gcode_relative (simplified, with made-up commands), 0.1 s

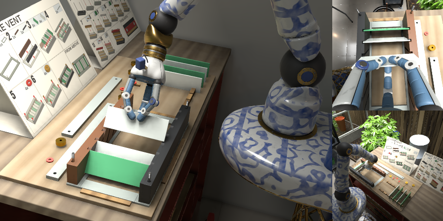R 430 179 118, 2 59 -80, 85 -44 -30, 6, tips 0 -12 146, 11 5 147, -7 5 146. Camera 147 1092 707, 19 -84 -51, -96 -28 9

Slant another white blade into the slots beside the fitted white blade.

G91 G1 X0.2 Y2.1 Z-3.6 A0.2 B0.0 C-0.3 S0.0
